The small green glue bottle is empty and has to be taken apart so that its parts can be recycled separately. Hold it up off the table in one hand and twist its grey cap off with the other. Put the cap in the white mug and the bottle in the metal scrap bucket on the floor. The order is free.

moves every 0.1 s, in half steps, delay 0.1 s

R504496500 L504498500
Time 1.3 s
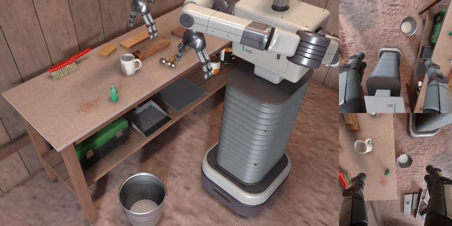C545 R468686577500600500571500430126t500425646i512574647m488574647e511641660 L520680499500600500429500570126t500575645i512426647m488426647e605637459

R512506502t500506500i500494500m500494500
R522520505t500512500i500489500m500489500
R536544510500502500500t500511500i500489500m500489500
R549570515t500509499i500490499m500490499
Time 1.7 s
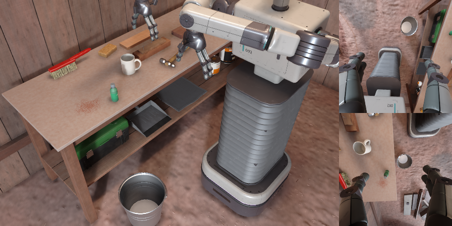C545 R471689578500600500571500429114t500434646i512565647m488565647e511643662 L520680499500600500429500570126t500575645i512426647m488426647e605637459

R545586513500502500500t500507500i500489500m500489500
R530596507500504500500t500506500i500489500m500489500
R499596497t500506500i500490500m500490500
R468590488500502500500t500506500i500496500m500496500
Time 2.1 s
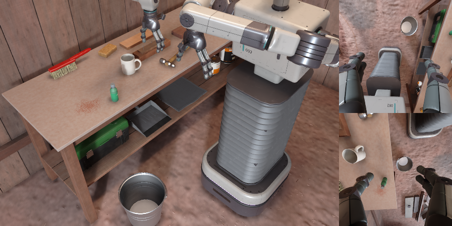C545 R478709580500600500569500428092t500443646i512552647m488552647e514647667 L521680499500600500429500570126t500575645i512426647m488426647e605637458

R441578482500504500500t500507500i500497500m500497500
R425566476t500500501i500496500m500496500
R417552474499502502500t500511500i500487499m500487499
R414540474501504503500t500502499i500499500m500499500e449660452 Le496500503
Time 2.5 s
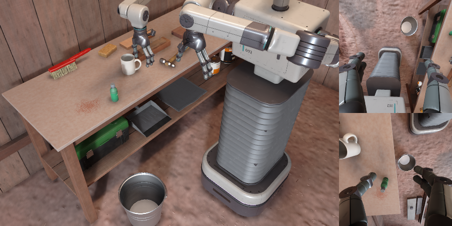C545 R464726575501600500568499427081t500448646i512546647m488546647e504661662 L520680499500600500429500570126t500575645i512426647m488426647e605637459

R411532475501504503500t500506499i500498500m500498500e459650437
R408524469501502503500t500498499i500506500m500506500e461616420 L504496500
R408524469t500499500i500504500m500504500
R409518467501502503500
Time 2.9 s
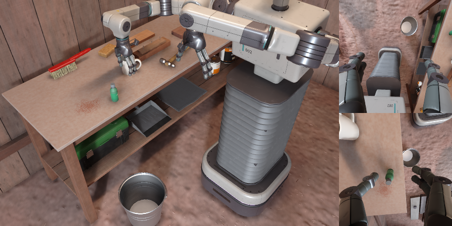C545 R443735570501600500566499425074t500453645i512545647m488545647e495690649 L520680499500600500429500570126t500575645i512426647m488426647e605636459

R424514473
R448508483
R472500492
R490494497499502502500
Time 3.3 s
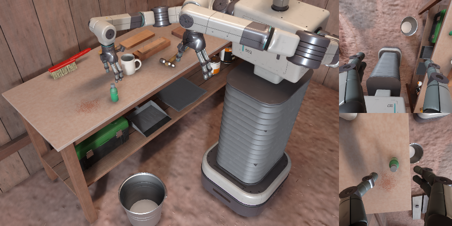C545 R428739564501600500565500424078t500452646i512547647m488547647e490698634 L520680498500600500429500570126t500575645i512426647m488426647e605636459

hold
R502494501
hold
hold
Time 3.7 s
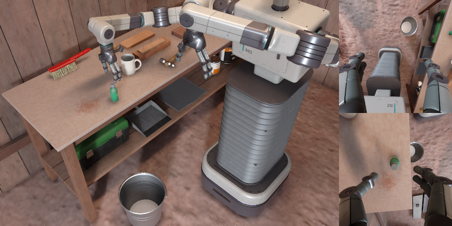C545 R428738564500600500565500424078t500452646i512547647m488547647e489699633 L520680499500600500429500570126t500575645i512426647m488426647e605636459

hold
hold
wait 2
R506494501
R506492501
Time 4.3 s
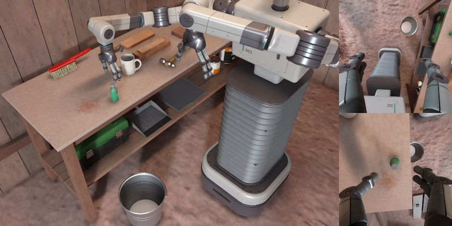C545 R427738564500600500565500424078t500452646i512547647m488547647e489698633 L520680499500600500429500570126t500575645i512426647m488426647e605636459

hold
hold
hold
R502502501t500504500i500496500m500496500
R502510501t500506500i500495500m500495500
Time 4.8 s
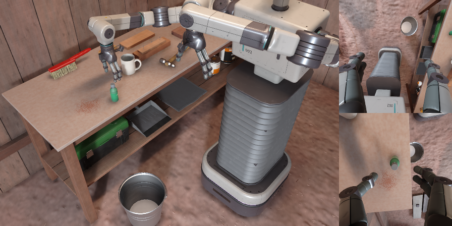C545 R428738564500600500565500424077t500452646i512547647m488547647e489698633 L520680499500600500429500570126t500575645i512426647m488426647e605636459

R501518503t500505500i500495500m500495500
R499522502t500504500i500495500m500495500
R499522502t500504500i500495500m500495500
R501520503t500505500i500495500m500495500
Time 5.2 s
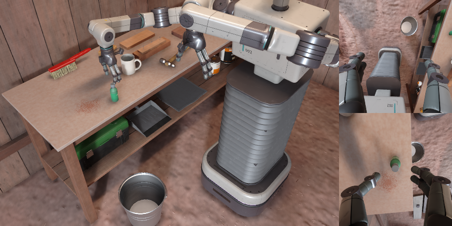C545 R427743564500600500565500424065t500458646i512541647m488541647e489699634 L520680499500600500429500570126t500575645i512426647m488426647e605636459

R501518503t500505500i500495500m500495500
R502516501t500505500i500495500m500495500
R502514501t500505500i500495500m500495500
R502512501t500505500i500495500m500495500
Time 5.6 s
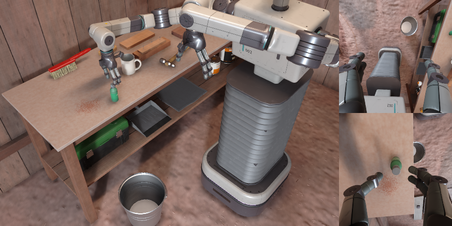C545 R427747565500600500565500424054t500464646i512535647m488535647e490700634 L520680499500600500429500570126t500575645i512426647m488426647e605636459

R504510502t500505500i500495500m500495500
R504510502t500505500i500495500m500495500
R503508499t500505500i500495500m500495500
R503508499t500505500i500495500m500495500
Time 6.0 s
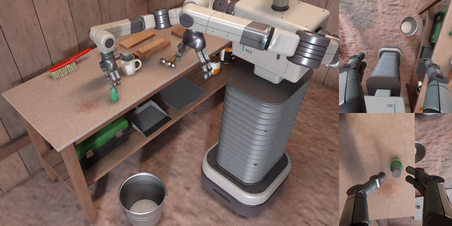C545 R427750565500600500565500424042t500470646i512529647m488529647e490701634 L520680499500600500429500570126t500575645i512426647m488426647e605636459

R504508500t500505500i500495500m500495500
R504508502t500505500i500495500m500495500
R502506501t500505500i500495500m500495500
Rt500505500i500495500m500495500
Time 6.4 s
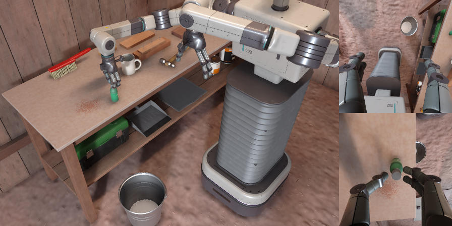C545 R427753565500600500565500424030t500476646i512523647m488523647e491702634 L520680499500600500429500570126t500575645i512426647m488426647e605636459

R504498500t500505500i500495500m500495500
Rt500505500i500495500m500495500
Rt500505500i500495500m500495500
Rt500505500i500495500m500495500
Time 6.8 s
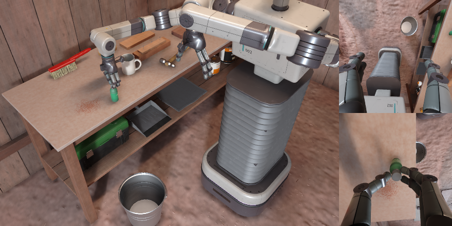C545 R427754565500600500565500424018t500482646i512518647m488518647e491702634 L520680499500600500429500570126t500575645i512426647m488426647e605636459

Rt500503500i500495500m500494500
Rt500500499i500494500m500500499
Rt500507497i500495498m500494498
Rt500520491i500488494m500486494
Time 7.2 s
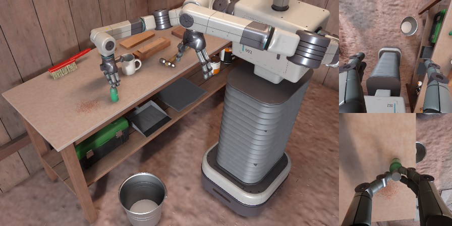C545 R427753565500600500565500424014t500483646i512513647m488516647e491702634 L520680499500600500429500570126t500575645i512426647m488426647e605636459

Rt500524489i500485493m500483493
Rm500483493
R503494499t500520490m500482493 L505498498501502503500t500497500i500503500m500503500
R503478499m500482492 L505506496502510508500t500492500i500509500m500509500
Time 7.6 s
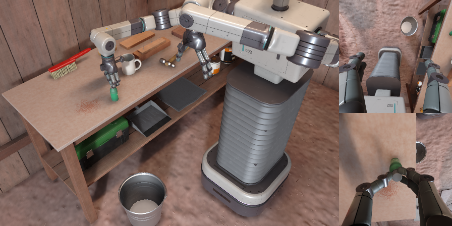C545 R427753565500600500565500424010t500487645i512512646m488515647e491702634 L520680499500600500429500570126t500575645i512426647m488426647e605636459

R507458495 L503516490504520514500t500488500i500512500m500512500
R524436481497504501500 L504532484504536522500t500489500i500511500m500511500
R542422464496506500500 L502544479504550534500t500492500i500511500m500511500
R553422451493510496500 L503548477502554539500t500494500i500511500m500511500
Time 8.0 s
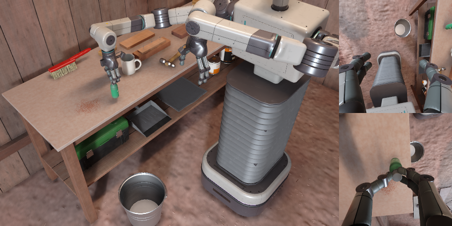C545 R430744562500600499563499422010t500487645i512512646m488515647e490700634 L520686496487599504446490584105t500562646i512440647m488440647e609640452

R560430443491514495500 L503550477499554540500t500495500i500511500m500511500
R564438439489516494500e491496479 L500552479496554541500t500494500i500504500m500504500
R566448436489516494500e491494479 L500552479493554544500t500493500i500504500m500504500
R569458435489514494500t500521489i500485493m500480491e491492479 L502550479488550544500t500492500i500504500m500504500
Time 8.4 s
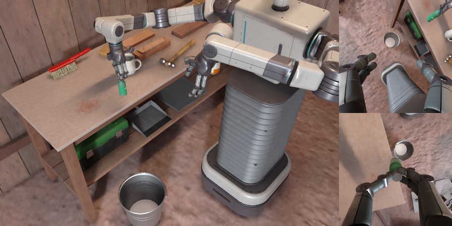C545 R442730549503600492555492417010t500487645i512512646m488515647e489699631 L519697492461591513489481598088t500555646i512450647m488450647e622652439

R575464431489514494500t500520490i500486494m500481492e492498473 L502552479484550546500t500499500i500503500m500503500
R576470430489516494500 L501552478482548547500t500490500i500512500m500512500
R574476429488516493500i500487494 L501550478479542548500t500499500i500501500m500501500
R576480425489516492500 L501554478476540549500t500498500i500502500m500502500
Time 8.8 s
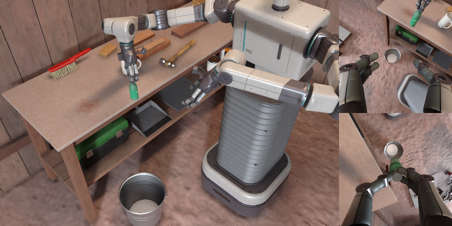C545 R458723534505599484544483412010t500487645i512512646m488515647e487699626 L518709487438576521529497596072t500547646i512458647m488458647e636666432

R575482427490514493500 L501548480476536544500i500496500m500496500
R574486429490514493500 L500532487482524534500
R577486428489514492500 L500520491488514523500
R576486430489514492500 L502508496493506512500
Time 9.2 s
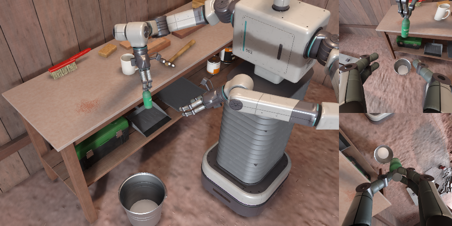C545 R474720518509597475533474409010t500487645i512512646m488515647e486703617 L517718483424559527547522585075t500547646i512455647m488455647e647679429

R576486430490514493500 L502502501498502504500
R574488429490514493500
R569488435491514491500 L502496501
R553490451492510494500
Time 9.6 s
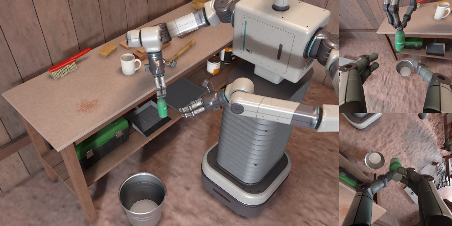C545 R490718502511594468521466408010t500487645i512512646m488515647e487708605 L517719483423557527548525584076t500547646i512455647m488455647e648681429

R534492471496506495500
R516494488
R505496498
hold
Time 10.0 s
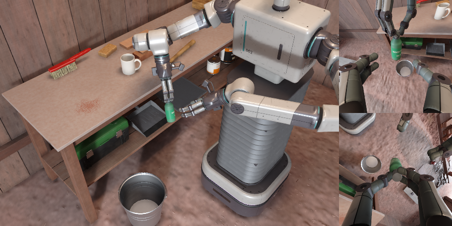C545 R496717496513593465516463408010t500487645i512512646m488515647e488709598 L517719483423557527548525584076t500547646i512455647m488455647e648681429

hold
hold
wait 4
R501498503 L504496505
Le498494499
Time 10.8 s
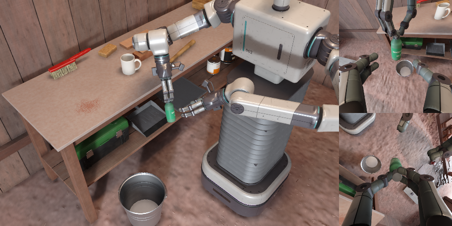C545 R496717496513593465517463409010t500487645i512512646m488515647e488709598 L517719483423557527548525584076t500547646i512455647m488455647e648681429

R502498501 L504496502
L502496501
hold
L501498503t500498500i500502500m500502500
L490506506t500496500i500504500m500504500
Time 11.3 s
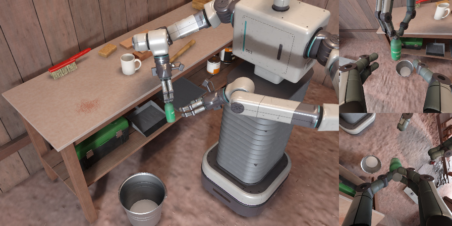C545 R496717496513593465517463409010t500487645i512512646m488515647e488709598 L517718483423557527548525584076t500547646i512455647m488455647e648680429

L479514509501500498500i500504500m500504500
L465526515504500497500t500497500i500504500m500504500
L454534518505500498500t500496500i500505500m500505500
L457532518i500505500m500505500
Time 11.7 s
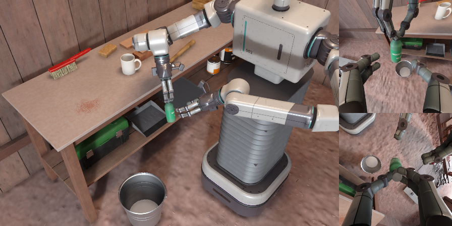C545 R496717496513593465517463408010t500487645i512512646m488515647e488709598 L512722485423558528548524584068t500544646i512458647m488458647e643682430

L465524515503498499500t500496500i500505500m500505500
L473518513503498499500t500495500i500505500m500505500
L479514509503500499500t500495500i500505500m500505500
L482512508t500495500i500505500m500505500
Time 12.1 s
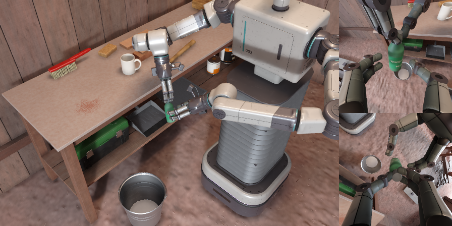C545 R496717496513593465517463409010t500487645i512512646m488515647e488709598 L503728488424558529548521585058t500539646i512464647m488464647e634686433

L482510508502500501500t500494499i500506499m500506499
L488506505t500494499i500506499m500506499
L494504503t500494500i500505500m500505500
L499500502500498500500t500495500i500504500m500504500
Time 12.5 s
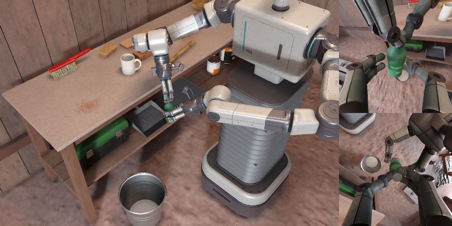C545 R496717496513593465517463409010t500487645i512512646m488515647e488710598 L499731490424558530548519585044t500532645i512471646m488471646e630688434

Lt500495500i500504500m500504500
Rt500519491i500487495m500480491 L504496502500500500500t500495500i500505500m500505500
Lt500495500i500505500m500505500
L502496501t500501500i500505500m500499500
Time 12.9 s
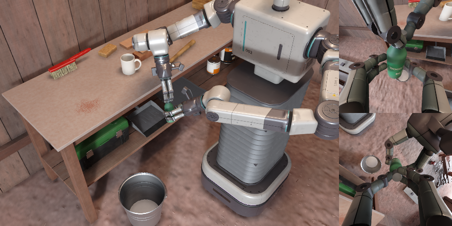C545 R496717496513593465517463409010t500487645i512512646m488515647e488709598 L499732490424558529548519586034t500527646i512476646m488475647e629688434

Lt500494498i500504499m500504499
Lt500481493i500512496m500513496
Lt500470487i500520492m500522492
Lt500469486i500522491m500524491
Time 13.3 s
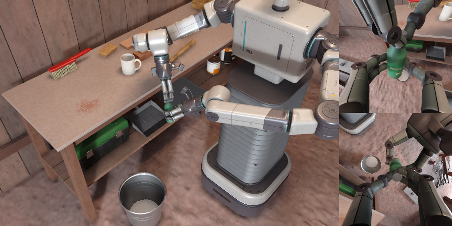C545 R496717496513593465517463409010t500487645i512512646m488515647e488709598 L499732490424558530548519586031t500525645i512478647m488476646e629688434

Li500523491
hold
L504494500
hold
L503496499
